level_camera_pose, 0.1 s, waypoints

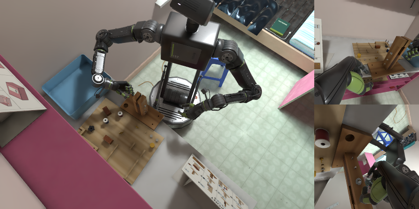R -144 1096 474, 81 1 -58, 41 71 58, 21, tips 16 22 106, 17 73 107, 7 43 74, -10 40 66, -22 39 60. L 154 1099 396, -58 71 41, 57 -1 82, 15, tips 15 -25 124, 15 -68 125, 7 -43 74, -10 -40 66, -21 -39 59. Base. Camera 1261, 1 93 36, 100 -1 0
R464774368581501442541571558021t500500500i500500500m500500500r500500500l500500500 L538775349442571541557499582015t500500500i500500500m500500500r500500500l500500500 B500500500

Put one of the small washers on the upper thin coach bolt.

R464774368581501441541571558022r500500499 L538775349442570541557499582014r500500499l500500499 B499507488
